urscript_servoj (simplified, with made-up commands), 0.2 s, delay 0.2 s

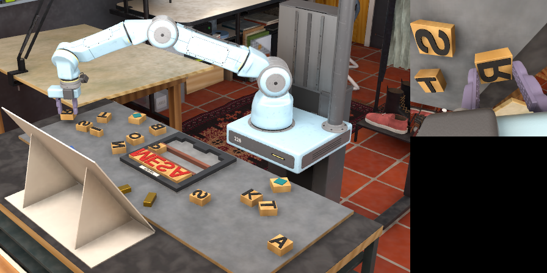R joints 44 61 6 49 -30 83 -103, 577 -458 60, 0 0 -100, 65 -76 0, 43. Torso joints 499. Base. Camera 1501 1130 855, -62 -64 -45, -71 70 -1
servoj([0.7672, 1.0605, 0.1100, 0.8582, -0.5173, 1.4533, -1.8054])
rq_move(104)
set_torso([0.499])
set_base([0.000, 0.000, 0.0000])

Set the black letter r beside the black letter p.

servoj([0.6720, 0.8759, 0.0441, 1.1718, -0.3929, 1.2839, -1.3127])
rq_move(137)
set_base([0.000, 0.000, 0.0001])
